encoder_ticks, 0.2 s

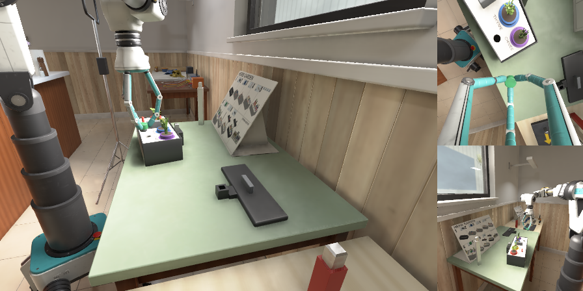R joints 106 90 -117 136 -101 83 -62, 278 -326 162, 1 -4 -100, 32 -95 4, 20, tips 0 -15 198, 14 9 199, -14 9 199. Torso joints 429. Base. Camera 109 -931 362, 54 74 -41, 81 -59 1
3253,3068,716,3591,903,2993,1346,20,0,-15,198,14,9,199,-14,9,199,429,0,0,2048

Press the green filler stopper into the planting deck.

3226,2848,698,3572,909,2924,1541,38,0,14,186,-27,-15,176,27,-16,175,429,0,0,2048
